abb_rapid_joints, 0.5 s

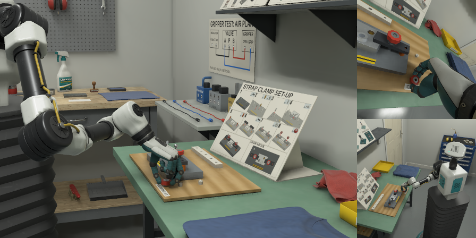R joints -27 37 120 -4 -77 77, 298 -432 32, 0 0 -100, 58 -81 0, 24, tips 15 28 124, 23 68 125, 6 67 125, -10 41 60, -21 40 54. Torso joints 437. Base. Camera -741 -1287 481, 77 60 -19, 61 -79 0
MoveAbsJ [-27.0,36.9,119.7,-3.6,-77.2,76.7], vmax, fine, tool0;
g_MoveTo 24.0;
Set_thumb [15.1,28.3,123.7];
Set_index [23.2,67.5,125.2];
Set_middle [6.1,67.0,124.9];
Set_ring [-10.1,40.7,60.3];
Set_little [-21.1,39.8,54.5];
Set_torso [436.8];
Set_base [0.0,0.0,0.0];

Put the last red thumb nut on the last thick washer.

MoveAbsJ [-28.1,40.0,122.3,-1.7,-79.1,78.8], vmax, fine, tool0;
g_MoveTo 8.9;
Set_thumb [15.5,38.8,121.3];
Set_index [22.4,61.4,123.9];
Set_middle [6.1,62.5,123.0];
Set_ring [-10.1,42.4,56.0];
Set_little [-21.3,40.9,51.4];
Set_base [-0.1,0.1,0.0];
